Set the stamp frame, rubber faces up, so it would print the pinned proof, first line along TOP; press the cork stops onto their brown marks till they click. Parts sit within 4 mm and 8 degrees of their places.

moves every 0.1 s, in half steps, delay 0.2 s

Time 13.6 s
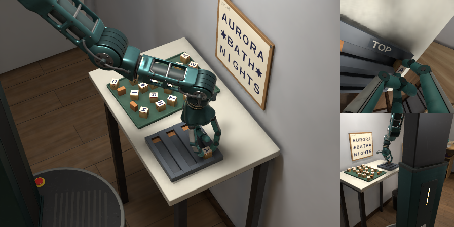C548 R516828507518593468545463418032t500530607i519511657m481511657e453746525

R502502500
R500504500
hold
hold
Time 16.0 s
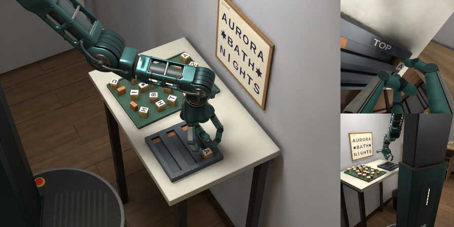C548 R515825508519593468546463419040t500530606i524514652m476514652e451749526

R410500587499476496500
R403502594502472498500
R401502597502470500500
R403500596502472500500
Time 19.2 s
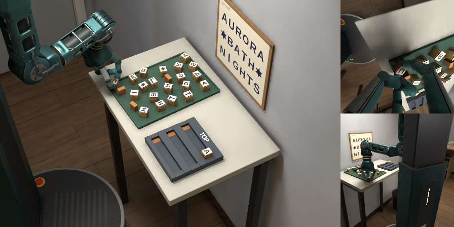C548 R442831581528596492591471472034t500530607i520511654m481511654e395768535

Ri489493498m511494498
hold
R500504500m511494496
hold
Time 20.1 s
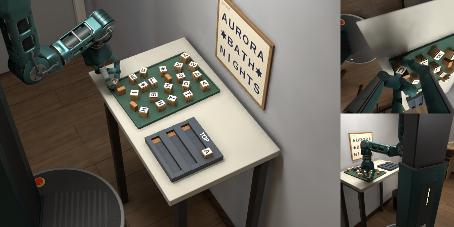C548 R442829581528596492591471472032t500530607i519511657m481511657e395768535

R523464468509476484500
R543476446508456476500
R560490427501440471500
R571500419493434471500
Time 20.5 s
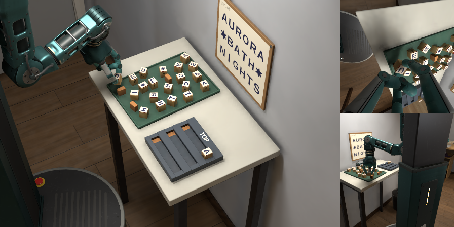C548 R446821577537593502591464482032t500530607i519511657m481511657e391768532

R578504413483428474500
R583502408474424478500
R589498405469424485500
R593496405466422490500
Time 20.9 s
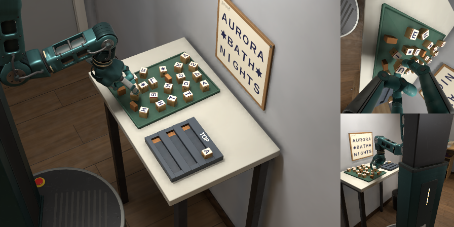C548 R464821557549585521576447537032t500530607i519511657m481511657e386767534

R597494402462420494500
R600494401463418496500
R604492400464416500500
R605494402464416502500
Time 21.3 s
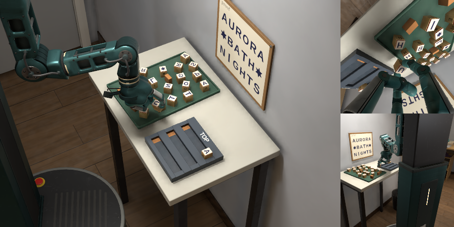C548 R481820539541587527543456579032t500530607i519511657m481511657e397768538

R605496406469416507500
R606498408474416517500
R599500418482424523500
R578504438490440526500
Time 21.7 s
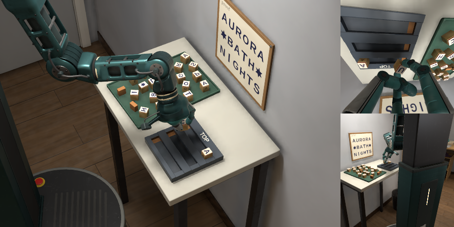C548 R505819517515596525480478595032t500530607i519511657m481511657e429762531

R552508460496460525500
R527514481501482518500
R510518496502494512500
R500520502
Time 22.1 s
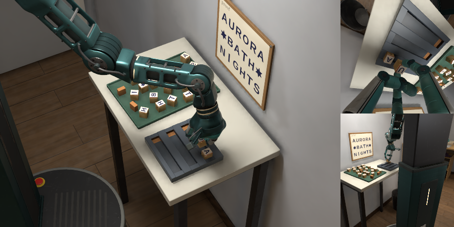C548 R517822507489597524455474585032t500530607i519511657m481511657e452747524

R500516502
hold
hold
hold
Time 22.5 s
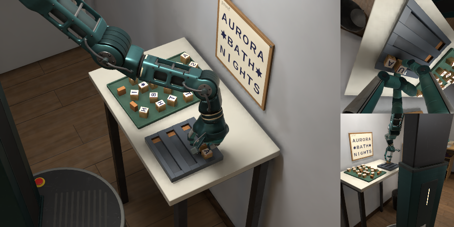C548 R516825507487596524455473585032t500530607i519511657m481511657e455744523

R502504500
R504506497500498500500
R504508497
R504512497
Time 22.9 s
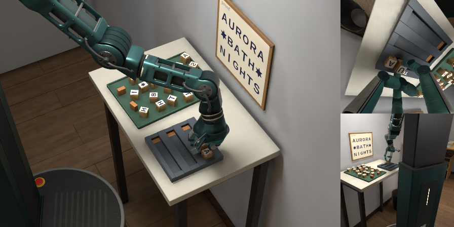C548 R517826507487596524454473585032t500530607i519511657m481511657e456743523

R501512496
R503508495
R502506498
R502504498
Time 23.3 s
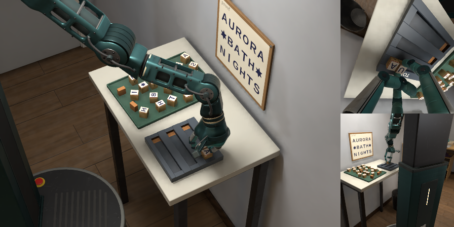C548 R517828506486596524454473585032t500530607i519511657m481511657e459740522

hold
R500502500
R500502500
hold
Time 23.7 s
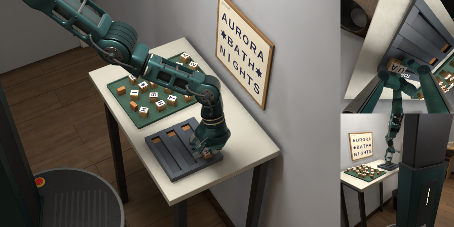C548 R518828506486596524454473585032t500530607i519511657m481511657e460739522

hold
Ri505503499m498501500
Ri508505499m496502500
Rm495503500
Ri508505498
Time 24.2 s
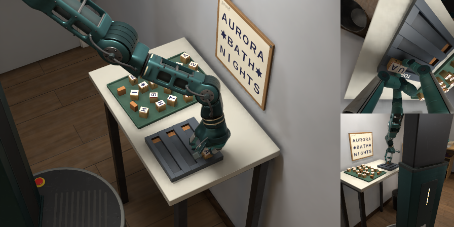C548 R518829506487596524454473585034t500530607i521512657m481511657e460739522

Ri504502497m498501498
Ri499499497m499500497
Ri496498497
Rm499500498
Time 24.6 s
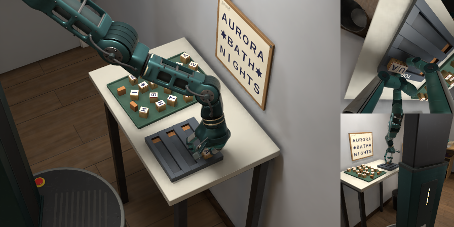C548 R518829506487596524454473585043t500530607i528516654m477513656e460739522

Ri497498499
hold
Rm500500499
hold
R500498500
R500490500
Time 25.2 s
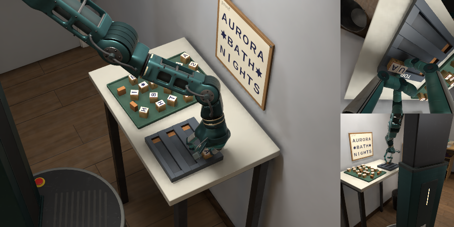C548 R518829506487596524454473585040t500530607i524514652m477513653e460739522

R500482502
R497476515500504500500
R492474534500510500500
R484484570500520502500
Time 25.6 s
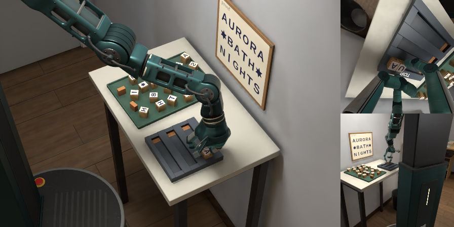C548 R518827506487596524454473585039t500530607i523514652m477513652e458741522

R475494602502528502500
R471500623502534500500
R470502631502536500500
R468502631502536502500
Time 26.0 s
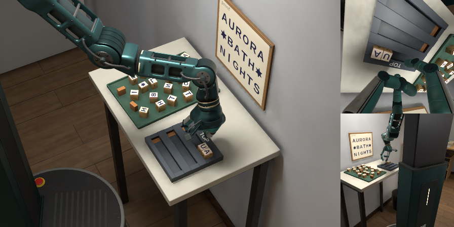C548 R514823520490596526466472590039t500530607i523514652m477513652e450750530

R468500631502538502500
R470500631502538502500
R471500633502536502500
R469502635502536502500
